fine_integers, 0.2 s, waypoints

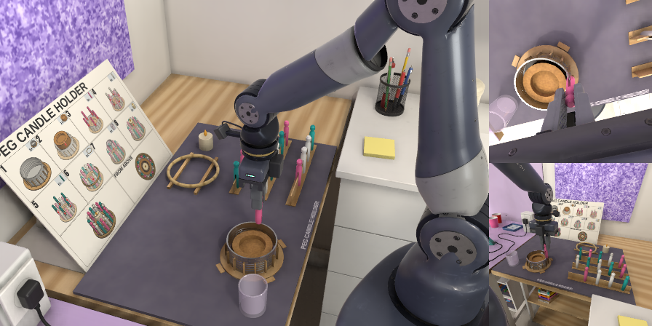R 415 83 922, 0 -1 -100, 46 -89 1, 13. Base. Camera -78 623 1567, 56 -57 -60, -72 -70 -1
41463,8256,92162,30480,7376,1,1296,0,0,0

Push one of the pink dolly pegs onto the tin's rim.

41419,8240,90827,30484,7368,21,954,17,-4,0
